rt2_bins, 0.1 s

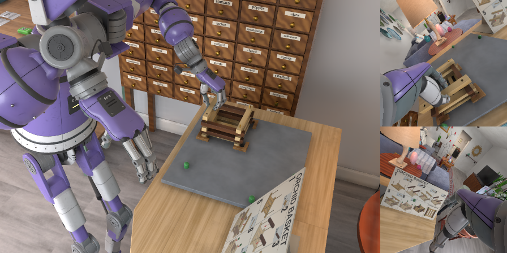R 491 -219 434, 0 0 -100, 100 0 0, 96, tips 15 -12 123, 21 106 124, 4 106 125, -13 107 122. L 293 395 116, 3 2 -100, -97 -23 -3, 13, tips 15 -32 124, 24 -61 125, 7 -60 125, -10 -43 56. Base. Camera 883 -581 927, -45 64 -63, 81 59 3

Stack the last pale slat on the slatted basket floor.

0 128 128 128 128 128 128 0 128 128 128 128 128 128 128 128 128 128 128 128 128 128 127 128 128 128 253 128 128 128 128 128 128 128 128 128 128 128 128 128 128 128
